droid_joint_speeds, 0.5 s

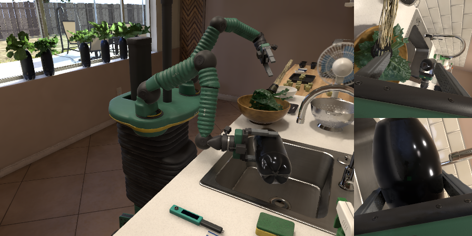R joints -9 53 -23 123 -25 -92 -68, 633 -183 99, 94 34 0, 2 -4 100, 102. L joints 45 23 -13 89 60 94 -43, 467 394 280, 54 -66 -52, 13 -54 83, 96. Torso joints 636. Base. Camera 785 -1121 588, -48 79 -39, 85 53 1

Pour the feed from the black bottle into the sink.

[-0.10, 0.00, -0.07, 0.02, 0.05, -0.01, -0.25, 0.16, 0.00, 0.00, 0.00, 0.00, 0.00, 0.00, 0.00, 0.13, 0.000, 0.000, 0.000, 0.000]
